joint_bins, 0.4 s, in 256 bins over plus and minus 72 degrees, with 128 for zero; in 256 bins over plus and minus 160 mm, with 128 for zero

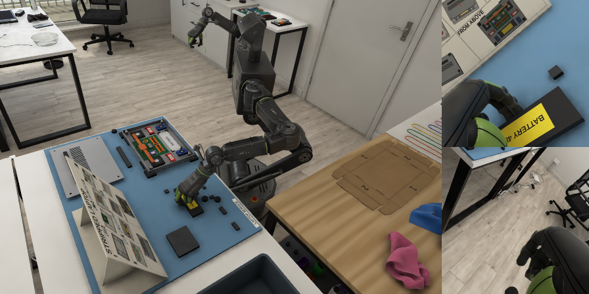R joints 97 105 -69 103 118 -88 -36, 302 -477 207, 0 0 -100, 76 64 0, 17, tips 17 24 107, 17 70 108, 7 43 74, -10 40 66, -21 39 59. L joints 84 108 -95 100 72 -46 30, 340 626 24, 0 0 -100, -87 -49 0, 48, tips 15 -14 125, 24 -77 126, 6 -77 126, -10 -40 66, -21 -39 59. Torso joints 259. Base. Camera 333 1417 954, -10 -76 -64, -99 7 7

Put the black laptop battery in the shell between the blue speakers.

128 128 128 128 128 128 128 47 128 128 128 128 128 128 128 128 128 128 128 128 128 128 128 128 128 130 128 128 126 127 79 129 113 125 127 135 126 128 132 126 128 128 125 128 128 126 128 128 128 128
